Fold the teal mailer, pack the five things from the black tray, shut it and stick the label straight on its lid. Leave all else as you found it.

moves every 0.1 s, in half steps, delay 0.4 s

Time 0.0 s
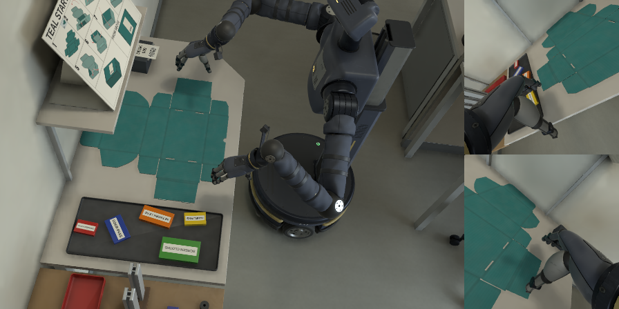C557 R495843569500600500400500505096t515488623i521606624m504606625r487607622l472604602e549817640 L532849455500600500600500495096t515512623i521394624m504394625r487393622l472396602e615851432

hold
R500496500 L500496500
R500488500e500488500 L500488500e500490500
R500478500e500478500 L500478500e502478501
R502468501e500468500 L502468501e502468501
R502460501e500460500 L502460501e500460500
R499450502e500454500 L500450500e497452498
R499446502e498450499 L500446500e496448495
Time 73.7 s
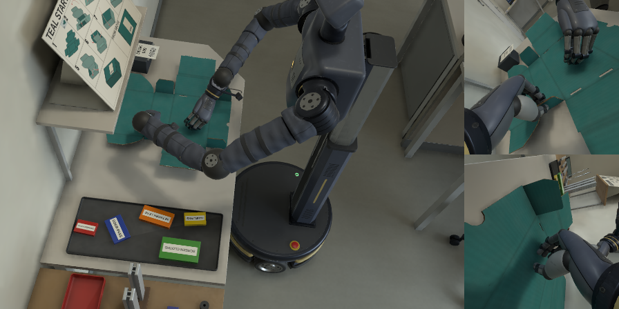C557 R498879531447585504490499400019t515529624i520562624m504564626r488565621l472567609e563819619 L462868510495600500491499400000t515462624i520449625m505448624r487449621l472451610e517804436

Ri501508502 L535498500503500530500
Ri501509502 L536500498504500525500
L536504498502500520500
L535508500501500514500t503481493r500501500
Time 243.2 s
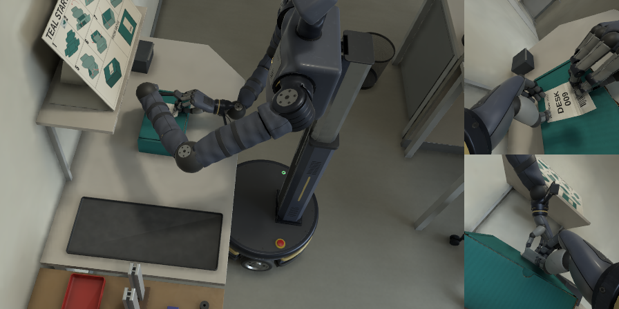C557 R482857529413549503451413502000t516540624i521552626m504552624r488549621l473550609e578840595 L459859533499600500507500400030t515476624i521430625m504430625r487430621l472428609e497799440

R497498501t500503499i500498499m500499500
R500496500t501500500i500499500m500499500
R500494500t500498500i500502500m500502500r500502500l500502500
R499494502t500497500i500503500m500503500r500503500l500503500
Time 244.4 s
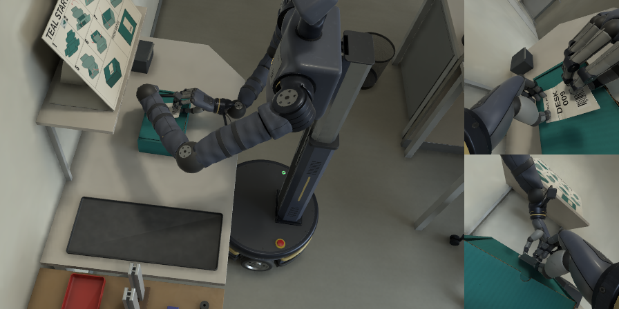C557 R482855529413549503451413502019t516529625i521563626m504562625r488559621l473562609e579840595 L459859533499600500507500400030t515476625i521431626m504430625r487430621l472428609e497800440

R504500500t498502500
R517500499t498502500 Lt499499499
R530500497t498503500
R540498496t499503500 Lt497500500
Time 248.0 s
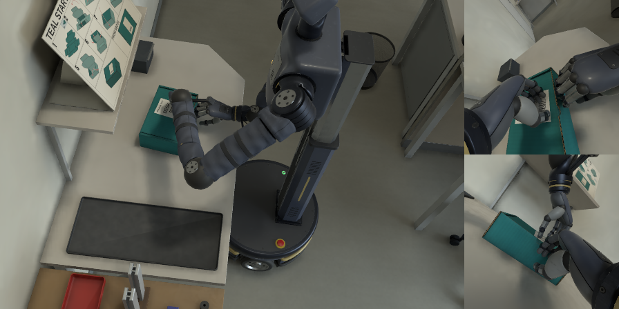C557 R503871528432573508427432508021t515529624i521565626m504566628r487566622l473567609e594840592 L488860531498600500507500400027t513474624i521431625m505435624r487430621l472428609e504804429

R524472538499500497500t500478500i500521500m500521497r501516501l500519500 L502450501t499515499i500482499m500484500r500485500
R499470576500500493500m500511499r500514500 L500450493500498500500i500493500m500491500
R483468595500500493500m500502500e499466583 L483464458498488499500
R481470595500500493500r500505499l500502499e494460585 L471482420497478498500t499500500i500502500r500498500
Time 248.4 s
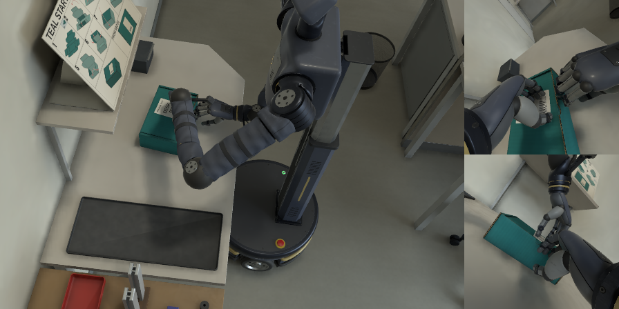C557 R505869527432573507427432508036t515523624i521571626m504576627r487572622l473574609e595839592 L487858530499600500506500400048t517485625i521422626m504423625r487423622l472420609e503803429

R480470593500500493500m500498500e495456583 L467488399495474497500
R484468590500500493500e493450582 L466488396495472497500
R484468593499500495500e490444583 L467488399495472497500
R482468596499502495500e489436582 L468488402497474498500
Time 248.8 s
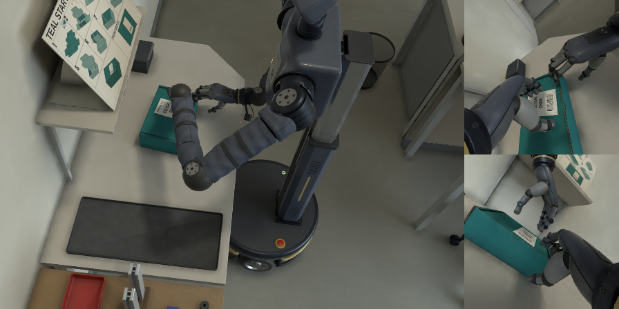C557 R505862544436576507424436508071t515504624i521589626m504591625r487589622l473590609e598834605 L485849524499600499513499401071t515496624i521410625m504411625r487411622l472408608e503799424

R482470596500500493500 L468490402495474497500
R483470588501500494500 L467490399495472497500
R490482552 L465490398495472497500
R497494517 L468488404496476500500e538462460
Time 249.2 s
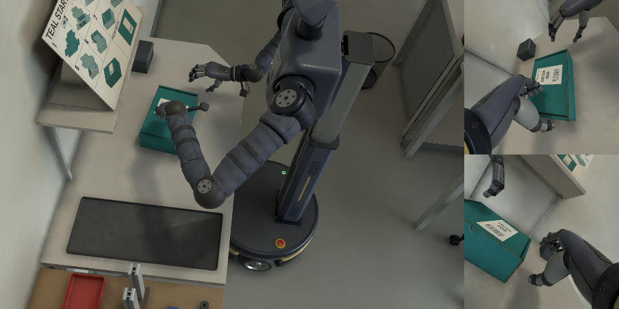C557 R501856564440580506421440509071t515504624i521589626m504590625r488590621l473588610e596823623 L478846501501600496533496406071t515496624i521410625m504411625r487410622l472408608e511792408

L482492440497486501500
L493498480498494499500
R500502500
hold
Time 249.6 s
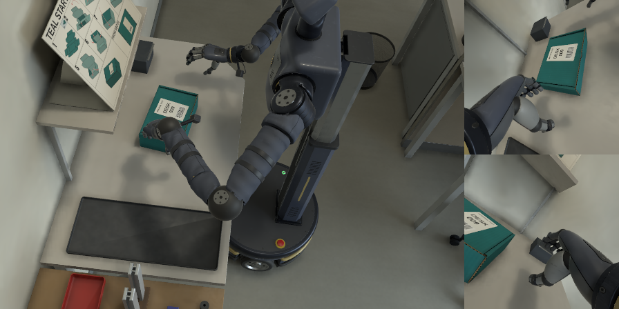C557 R499851579443582506419443508071t515504624i521589626m504590625r488590621l473588610e594808638 L471844479505600494552492415071t515496624i521410625m504411625r487410622l472408608e521785396

hold
hold
hold
R503500499498500499500
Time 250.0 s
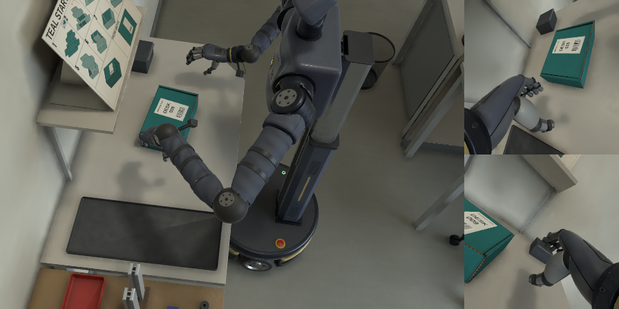C557 R499851579443582506419442509071t515504624i521589626m504590625r488590621l473588610e594808638 L469843474505600493556491417071t515496624i521410625m504411625r487410622l472408608e524782392

hold
R500500500
hold
hold
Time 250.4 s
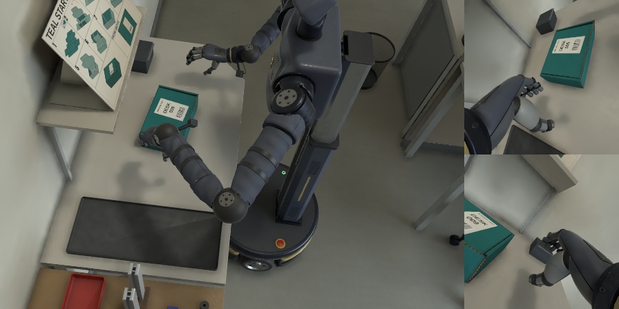C557 R499851579443582507419443509071t515504624i521589626m504590625r488590621l473588610e594808638 L469843474505600493555491417071t515496624i521410625m504411625r487410622l472408608e524782392

hold
hold
hold
hold
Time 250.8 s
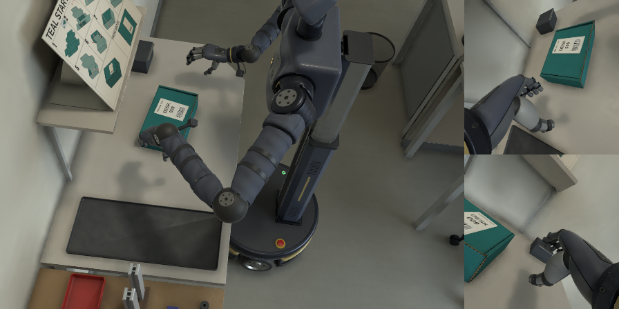C557 R499851579443582506418443509071t515504624i521589626m504590625r488590621l473588610e594808638 L469843474505600493555491417071t515496624i521410625m504411625r487410622l472408608e524782392

hold
hold
hold
hold
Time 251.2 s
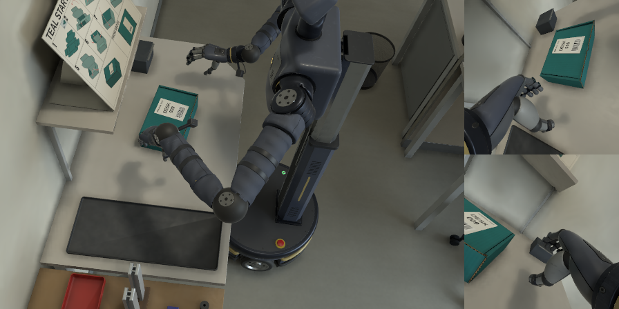C557 R499851579443582506418443509071t515504624i521589626m504590625r488590621l473588610e594808638 L469843474505600493555491417071t515496624i521410625m504411625r487410622l472408608e524782392

done
